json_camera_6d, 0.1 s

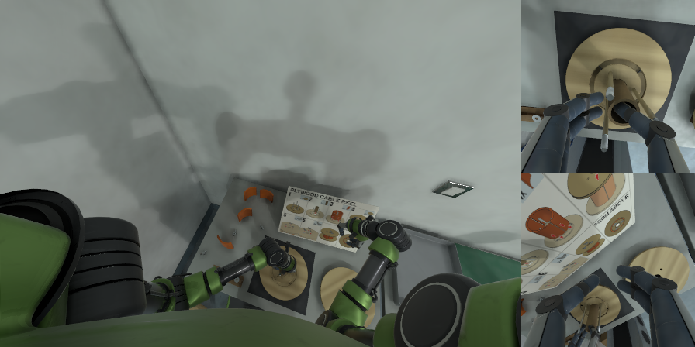R 370 275 784, 0 56 83, 66 63 -42, 24, tips 0 -21 145, 12 20 147, -12 20 147. L 97 429 834, -3 57 82, 95 28 -15, 14, tips 0 16 146, 12 -14 146, -12 -15 147. Base. Camera 1033, 0 -56 -83
{"right": {"position": [0.370, 0.275, 0.784], "rotation": [0.754, -0.546, 0.364, 0.657, 0.625, -0.422], "gripper": 0.024, "thumb": [0.000, -0.021, 0.145], "index": [0.012, 0.020, 0.147], "middle": [-0.012, 0.020, 0.147]}, "left": {"position": [0.097, 0.429, 0.834], "rotation": [0.318, -0.776, 0.545, 0.948, 0.280, -0.154], "gripper": 0.014, "thumb": [0.000, 0.016, 0.146], "index": [0.012, -0.014, 0.146], "middle": [-0.012, -0.015, 0.147]}, "base": [0.000, 0.000, 0.000]}

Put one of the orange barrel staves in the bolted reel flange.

{"right": {"position": [0.355, 0.268, 0.787], "rotation": [0.687, -0.604, 0.404, 0.727, 0.569, -0.384], "gripper": 0.024, "thumb": [0.000, -0.021, 0.145], "index": [0.012, 0.020, 0.146], "middle": [-0.012, 0.020, 0.146]}, "left": {"position": [0.096, 0.413, 0.817], "rotation": [0.318, -0.776, 0.545, 0.947, 0.281, -0.152], "gripper": 0.015, "thumb": [0.000, 0.017, 0.146], "index": [0.012, -0.015, 0.146], "middle": [-0.012, -0.015, 0.147]}, "base": [0.000, 0.000, 0.000]}
